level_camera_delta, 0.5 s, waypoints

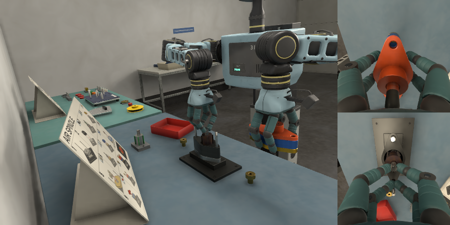R 84 301 761, 0 100 0, -85 0 -53, 6, tips 18 -10 131, 19 12 131, -19 7 130, -19 -4 130. L 226 267 533, 0 100 0, -85 0 -53, 42, tips 19 28 130, 19 -30 131, -19 -30 131, -19 28 131. Base. Camera 1297, -3 30 95, 99 11 0

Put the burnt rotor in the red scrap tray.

R486409558500500500494t501516493i500475487m500478488r500521487 L500498501500500500485t499476492i501539483m501540481r501463483 B500500500
